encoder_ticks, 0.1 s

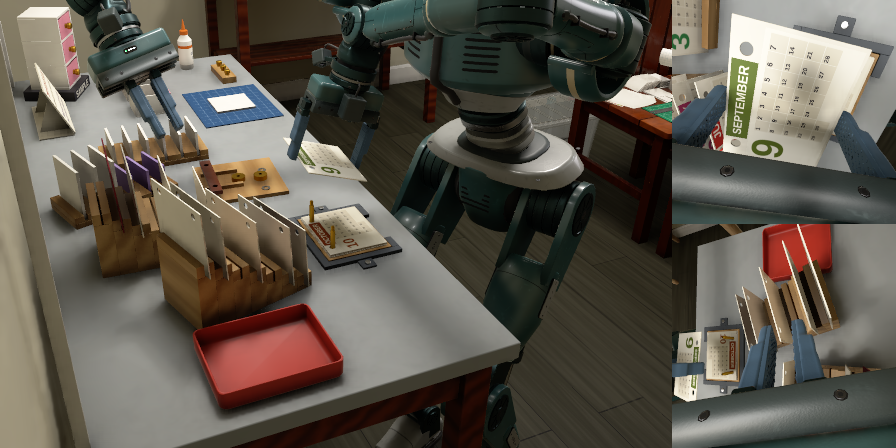R joints 109 36 -109 65 -36 74 -51, 573 -144 1053, -2 64 -77, 95 -23 -22, 16. L joints 112 4 -104 117 -94 66 -2, 332 -78 946, 27 -16 -95, -85 42 -31, 99. Torso joints 356. Base. Camera 1125 682 1464, -63 -59 -51, -68 73 0
3285,2456,811,2790,1636,2889,1473,16,3326,2092,860,3374,976,2804,2028,99,356,0,0,2048

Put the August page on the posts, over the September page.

3256,2386,817,2709,1583,2866,1382,16,3277,2079,843,3380,1038,2817,2031,93,356,0,0,2048
